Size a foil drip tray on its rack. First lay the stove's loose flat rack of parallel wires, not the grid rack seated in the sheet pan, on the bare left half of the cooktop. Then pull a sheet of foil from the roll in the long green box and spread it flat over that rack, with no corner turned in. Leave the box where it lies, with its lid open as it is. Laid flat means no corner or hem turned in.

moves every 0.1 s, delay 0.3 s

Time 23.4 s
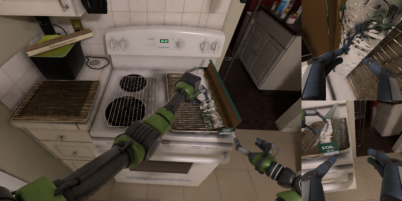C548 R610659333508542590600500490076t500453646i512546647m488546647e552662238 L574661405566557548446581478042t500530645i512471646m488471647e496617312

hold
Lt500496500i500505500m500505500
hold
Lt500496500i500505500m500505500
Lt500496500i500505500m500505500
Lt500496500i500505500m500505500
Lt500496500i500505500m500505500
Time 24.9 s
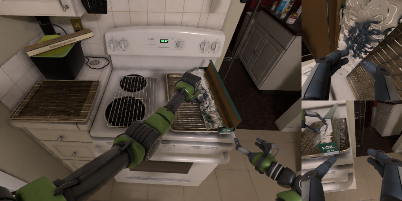C548 R610659333508542590600500490076t500453646i512546647m488546647e552662238 L575661405566557548446581478014t500517645i512486647m488486647e496617312

Lt500496500i500505500m500505500
Lt500496501i500505500m500505500
Lt500496501i500505500m500506500
Lt500495500i500506500m500506500
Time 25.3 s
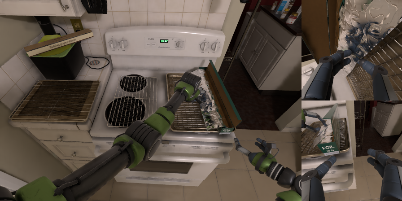C548 R610659333508542590600500490076t500453646i512546647m488546647e552662238 L575661405566557548446581478005t500513645i512491647m488491647e496617312

Lt500494500
Lt500493499
Lt500492499
Lt500492496i500507497m500507497
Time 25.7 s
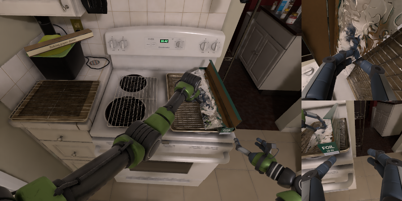C548 R610659333508542590600500490076t500453646i512546647m488546647e552662238 L575661405566557548446581478000t500509646i512496648m488497648e496617312

Lt500487494i500511495m500511495
Lt500484491i500514493m500514493
hold
hold
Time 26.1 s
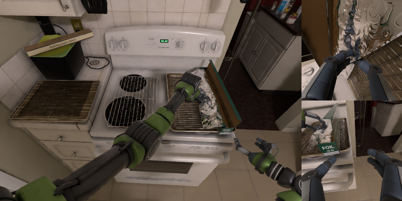C548 R610659333508542590600500490076t500453646i512546647m488546647e552662238 L575661405566557548446581478000t500507647i512497648m488496648e496617312

hold
hold
hold
hold
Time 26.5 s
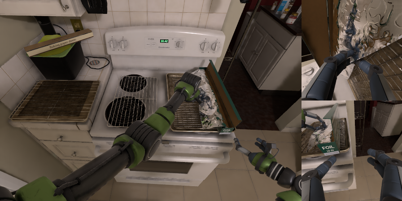C548 R610659333508542590600500490076t500453646i512546647m488546647e552662238 L575661405566557548446581478000t500507646i512498647m488497648e496617312

R497499500 L497499499
R489500503501499500500t500502500i500498500m500498500 L489500499
R479502507t500509500i500493500m500493500 L478500499502501501500
R467503512502498499500t500503500i500498500m500498500 L466501499503502501500
R460504514502497499500t500499500 L456502500504503501500
R460504514503497499500 L451502499503503501500
R466504512 L448503499503502501500
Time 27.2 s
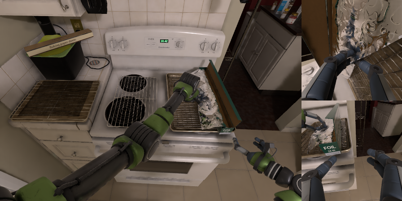C548 R609659333508542590600501491074t500454646i512545647m488545647e551662238 L573661406566557548446581478000t500507646i512498647m488497648e494619312

R477502508 L448502499
R487501504501499500500 L447502500
L448501500
L447501499
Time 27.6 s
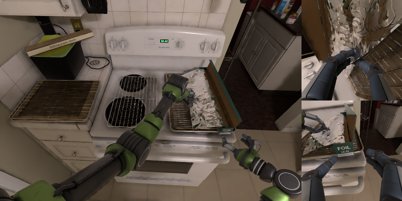C548 R597660338506540592600500494071t500455646i512543647m488543647e547661232 L559662406567556548444581483000t500507646i512498647m488497648e486629309

L448501499
L448501499
L454501500
L460501499
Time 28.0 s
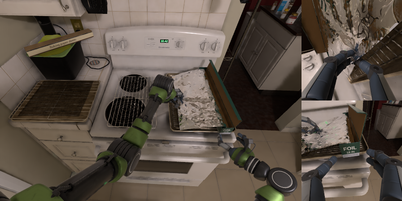C548 R594661340505539592600500494072t500455646i512543647m488543647e546661231 L543663406567556549443581484000t500506646i512498647m488497648e478636306

L473500499
L485500499
hold
hold
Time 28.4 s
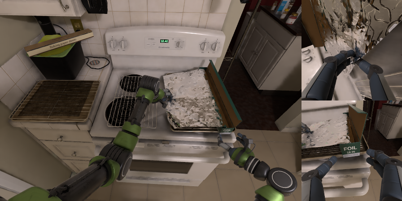C548 R594661340505539592600500495072t500455646i512543647m488543647e547661231 L530663406567556549444581484000t500506646i512498647m488497648e470640304

hold
hold
hold
hold
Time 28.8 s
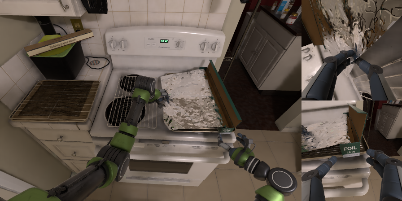C548 R594661340505539592600500494072t500455646i512543647m488543647e547661231 L525663406567556549444581484000t500506646i512498647m488497648e469641303

hold
hold
hold
hold
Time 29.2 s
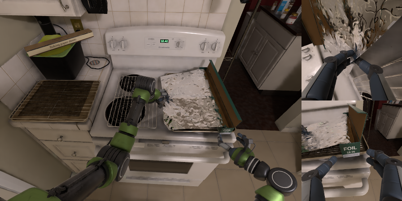C548 R594661340505539592600500494072t500455646i512543647m488543647e547661231 L525663406567556549443581484000t500506646i512498647m488497648e469641303

R501501504501499500500 L493500499
R502503510503499500500 L486501499
R503505517505498500500 L479502499501501500500
R502505523507498500500 L475502500
R500505528509498499500 L472503500
R499503532510498499500 L472502500
R499502534509499499500 L471502499
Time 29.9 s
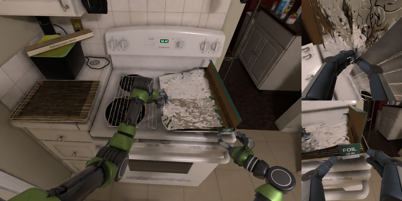C548 R594662342504537593600500495072t500455646i512543647m488543647e548661232 L522664406567556549443581484000t500506646i512498647m488497648e467642303

R499501533508499500500 L471501499
R499501530507499500500 L471501499
R499500526506499500500 L471501499
R499500522505499500500 L471500500
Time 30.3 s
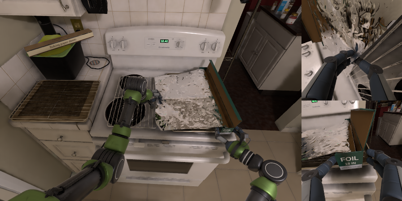C548 R595663352502528596600500498072t500455646i512543647m488543647e553662236 L513665406567556549443581485000t500506646i512498647m488497648e464643302

R499499518504500500500 L472500499
R499499512 L474500499
R499499506 L478500499
L485500499
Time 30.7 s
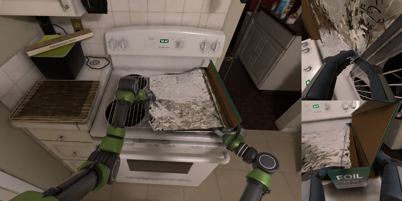C548 R595663361501521598600500499072t500455646i512543647m488543647e557662240 L505665406567556548443581485000t500506646i512498647m488497648e460645301

hold
L496499499
hold
hold
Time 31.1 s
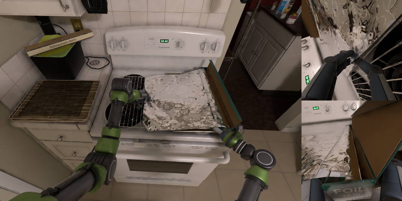C548 R594663364501519598600500499072t500455646i512543647m488543647e558662241 L498666406567556549443581485000t500506646i512498647m488497648e457646300

hold
hold
hold
hold
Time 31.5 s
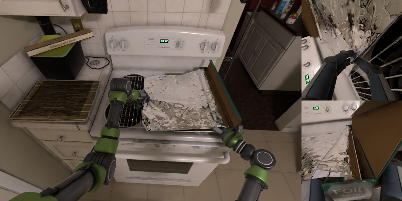C548 R594663364501519598600500499072t500455646i512543647m488543647e558662241 L497666406567556549443581485000t500506646i512498647m488497648e456646300

Rt500507500i500493500m500493500
Rt500511500i500488500m500488500
Rt500512500i500488500m500488500
Rt500500499i500488500m500488500
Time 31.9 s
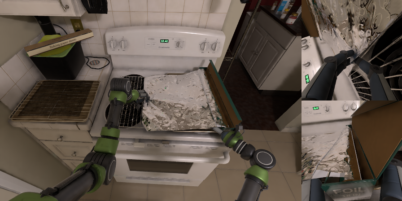C548 R594663364501519598600500499072t500455646i512543647m488543647e558662241 L497666406567556549443581485000t500506646i512498647m488497648e457646300

Ri500487500m500487500
Rt500507499i500496499m500496499
Rt500517498i500494498m500494498
Rt500524495i500491496m500490496
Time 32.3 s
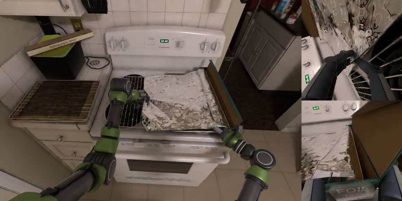C548 R594663364501519598600500499052t500463646i512532647m488532647e558662241 L497666406567556549443581485000t500506646i512498647m488497648e457646300

hold
Rt500519496i500487497
Ri500487497
hold
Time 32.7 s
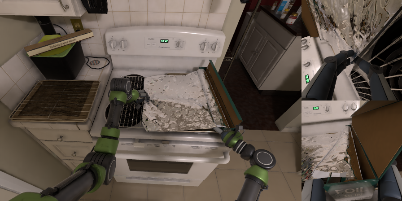C548 R594663364501519598600500499049t500465645i512531647m488531647e558662241 L497666406567556549443581485000t500506646i512498647m488497648e457646300

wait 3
L499499499
L496499499
L494499499
L492499499
L492499499
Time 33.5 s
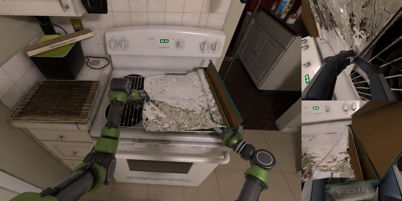C548 R594663364501519598600500499049t500466645i512531646m488531647e558662241 L497666406567556549443581485000t500506646i512498647m488497648e457646300

L491499499
L491500499
L491500499
L492499499
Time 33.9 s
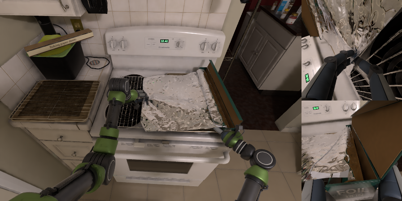C548 R594663364501519598600500499049t500466645i512531646m488531647e558662241 L495665406567556549443581485000t500506646i512498647m488497648e456646300

L492499499
L491499499
L491499499
L491499499
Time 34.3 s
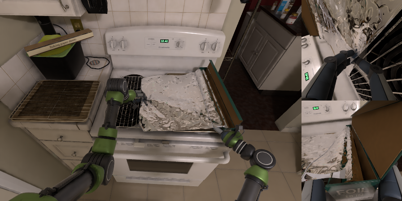C548 R594663364501519598600500498049t500466645i512531646m488531647e558662241 L492666406567556549443581485000t500506646i512498647m488497648e455646300

L491499499
R500499499 L500499499
hold
L503499500
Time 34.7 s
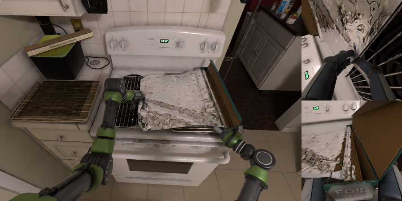C548 R594663364501519598600500498049t500465645i512530646m488531646e558662241 L490666406567556548443581485000t500506646i512498647m488497648e454646300

hold
hold
hold
hold
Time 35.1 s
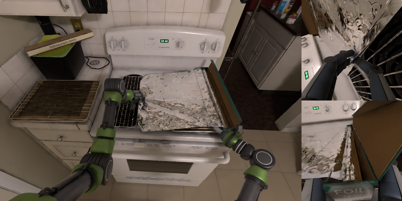C548 R594663364502519598600500498049t500465645i512530646m488530646e558662241 L490666406567556548443581485000t500506646i512498647m488497648e454646300

hold
hold
Lt500486493i500511494m500511494
Lt500496496i500501497m500502497
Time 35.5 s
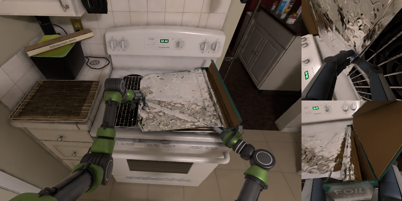C548 R594663364502519598600500498049t500465645i512530646m488530646e558662241 L490666406567556549443581485000t500506646i512498647m488497648e454646300

Lt500508499i500489499m500489499
Lt500515499i500485499m500485499
Lt500516501i500483500m500483500
R499499499 Lt500509500i500489500m500490500
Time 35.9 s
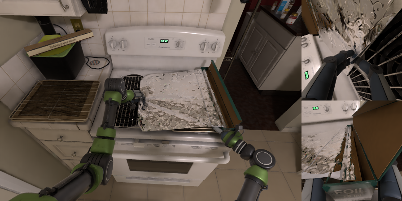C548 R594663364502519598600500498049t500465645i512530646m488530646e558662241 L490666406567556549443581485000t500506646i512497647m488497647e454646300

Lt500503500i500495500
hold
hold
hold
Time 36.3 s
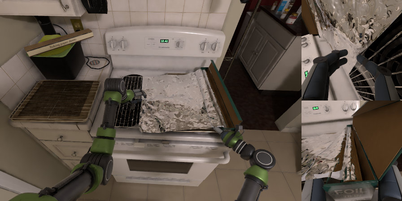C548 R594663364502519598600500498049t500465645i512530646m488531646e558662241 L490666406567556549443581485023t500521645i512481646m488481646e454646300

hold
hold
hold
L500500499
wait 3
L488496495t500508500i500492500m500492500
L477493491500499500500m500491500
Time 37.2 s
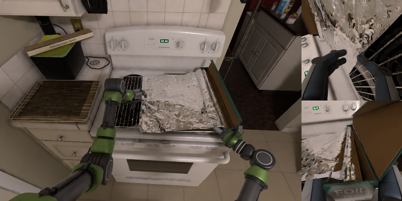C548 R594663364502519598600500498049t500465645i512530646m488531646e558662241 L490666406567556549443581485025t500522645i512480646m488480646e454646300

L470490484500495499500t500507500
L471489479499491498500
L479489473498485496500
L486490469498480495500
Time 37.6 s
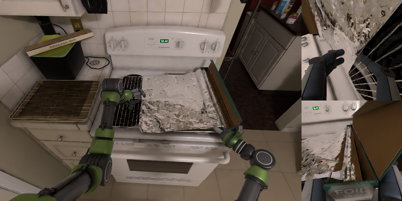C548 R594663364502519598600500498049t500465645i512530646m488531646e558662241 L486665405567556549443581485038t500528645i512473646m488473646e453647299

L492491466498477494500
L495492463498476494500
L498493455497475495500
L500494446497475495500
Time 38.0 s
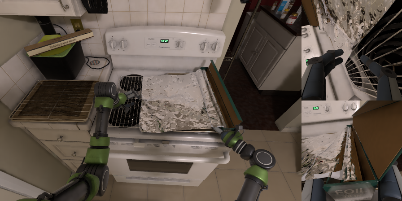C548 R594663364502519598600500498049t500465645i512530646m488531646e558662241 L480662397560554558450583475042t500530645i512472646m488471646e451651292

L503496436496475496500
L505498429496475496500
L506499426495475497500
L509499425495476497500
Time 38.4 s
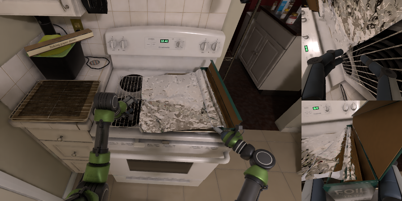C548 R594663364502519598600500498049t500465645i512530646m488531646e558662241 L479660386548553570461584462042t500530645i512472646m488471646e452657279

L516500432496479497500
L526502441497483497500
L542504456498488498500
L557504469
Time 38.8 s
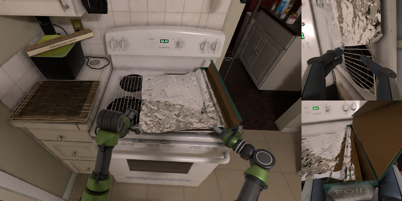C548 R594663365502519598600500498049t500465645i512530646m488531646e558662242 L481659362527556578478583449042t500530645i512472646m488471646e451661260

L567504479
L572504484
L569505487
L562508490
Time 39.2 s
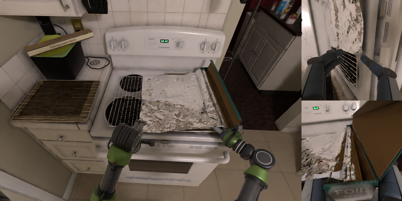C548 R594663365502519598600500498049t500465645i512530646m488531646e559662242 L494660349518557580487582445042t500530645i512472646m488471646e450662251

L550512494
L538515498
L524512500
hold
